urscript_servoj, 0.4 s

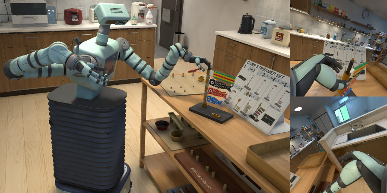R joints -65 53 100 131 128 -56 99, 296 -479 342, 72 57 -39, 53 -82 -21, 81, tips 13 -10 103, 18 89 104, 3 90 105. L joints 60 13 -6 107 33 -102 121, 661 90 243, 60 -63 -50, -73 -68 -1, 31, tips 12 -18 104, 20 -62 106, 6 -61 105. Torso joints 167. Base. Camera 748 -1523 732, -24 89 -39, 96 27 3
servoj([-1.1363, 0.9183, 1.7496, 2.2825, 2.2290, -0.9789, 1.7301]) # right
rq_move(0) # right
set_thumb([0.013, -0.010, 0.103]) # right
set_index([0.018, 0.089, 0.104]) # right
set_middle([0.003, 0.090, 0.105]) # right
servoj([1.0552, 0.2197, -0.1106, 1.8622, 0.5824, -1.7863, 2.1152]) # left
rq_move(157) # left
set_thumb([0.012, -0.018, 0.104]) # left
set_index([0.020, -0.062, 0.106]) # left
set_middle([0.006, -0.061, 0.105]) # left
set_torso([0.167])
set_base([0.000, 0.000, 0.0000])

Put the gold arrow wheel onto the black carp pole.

servoj([-1.1364, 0.9191, 1.7487, 2.2819, 2.2280, -0.9784, 1.7303]) # right
servoj([1.0511, 0.2175, -0.0523, 1.9391, 0.6515, -1.8916, 2.1108]) # left
rq_move(156) # left
set_thumb([0.012, -0.017, 0.104]) # left
set_base([0.000, 0.000, -0.0003])
